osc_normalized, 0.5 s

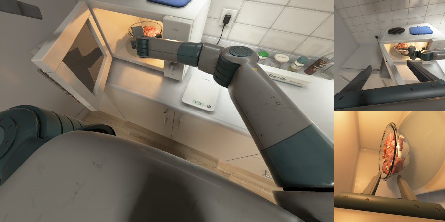R 668 456 132, 67 66 -35, -25 -24 -94, 58. L 283 516 377, 83 17 -53, 20 -98 -1, 128. Camera 113 30 491, 45 19 -87, 39 -92 0

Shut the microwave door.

[-0.349, -0.119, 0.017, 0.000, 0.000, 0.000, 0.10, -0.020, 0.057, -0.053, -0.187, 0.169, 0.060, 0.26]
